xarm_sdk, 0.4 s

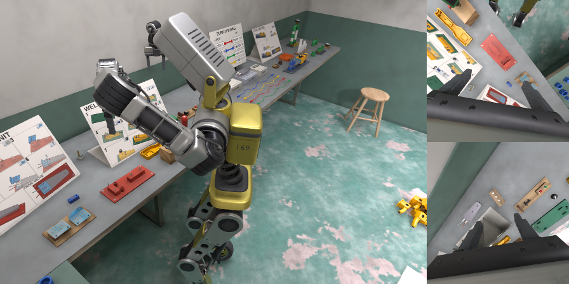R 412 -587 292, 0 1 -100, -91 -41 0, 68. L 400 8 311, 0 0 -100, -5 100 0, 110. Base. Camera -3 846 883, 4 -80 -59, -99 -9 6
right.set_servo_cartesian([412.2, -587.4, 292.0, -179.8, 0.2, -65.9])
right.set_gripper_position(527)
left.set_servo_cartesian([400.2, 7.9, 311.0, -180.0, 0.1, -177.1])
left.set_gripper_position(850)
base.move(0.0, 0.0, 0.0)

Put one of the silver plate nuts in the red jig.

right.set_servo_cartesian([419.3, -585.3, 211.2, -180.1, 0.0, -71.1])
right.set_gripper_position(201)
left.set_servo_cartesian([383.8, 96.5, 312.5, -179.8, 0.2, -164.0])
